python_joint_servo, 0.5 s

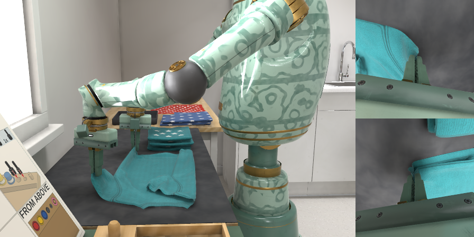R joints 43 21 -61 89 77 -110 -1, 442 -106 841, 5 1 -100, -100 -1 -5, 4. L joints 57 26 -68 72 86 -99 -42, 524 189 860, 3 1 -100, 91 -40 3, 3. Torso joints 403. Base. Camera 335 1067 1180, -4 -98 -20, -100 4 -1
right.servo_j([0.755, 0.371, -1.071, 1.549, 1.345, -1.916, -0.014])
right.gripper.move(0.004)
left.servo_j([1.001, 0.459, -1.185, 1.260, 1.509, -1.731, -0.731])
left.gripper.move(0.003)
torso.move(0.403)
base.move(0.000, 0.000, 0.000)

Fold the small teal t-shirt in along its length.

right.servo_j([0.730, 0.422, -1.087, 1.704, 1.313, -1.951, 0.086])
right.gripper.move(0.006)
left.servo_j([0.997, 0.604, -1.194, 1.587, 1.562, -1.825, -0.388])
left.gripper.move(0.000)
